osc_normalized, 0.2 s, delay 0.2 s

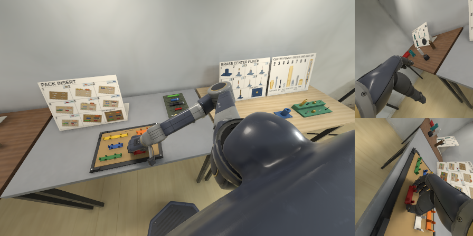R 454 -87 28, 24 -13 -96, 55 83 3, 50, tips 14 15 124, 21 85 125, 4 74 125, -12 73 121, -28 75 109. L 483 426 254, 33 18 -93, -82 -43 -37, 96, tips 15 12 123, 21 -106 124, 4 -106 125, -13 -107 122, -28 -104 102. Base. Head -40 48. Camera 92 -50 626, 51 -43 -74, -64 -77 0

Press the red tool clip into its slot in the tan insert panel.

[-0.003, 0.001, 0.007, 0.000, 0.000, 0.000, 0.28, 0.000, 0.000, 0.000, 0.001, -0.009, 0.000, 0.000, 0.000, 0.000, 0.000, 0.000, 0.000, 0.000, 0.000, 0.000, 0.000, 0.000, 0.000, 0.000, 0.000, 0.000, -1.00, 0.000, 0.000, 0.000, 0.000, 0.000, 0.000, 0.000, 0.000, 0.000, 0.000, 0.000, 0.000, 0.000, 0.000, 0.000, 0.000, 0.000, 0.000, 0.000, 0.000]
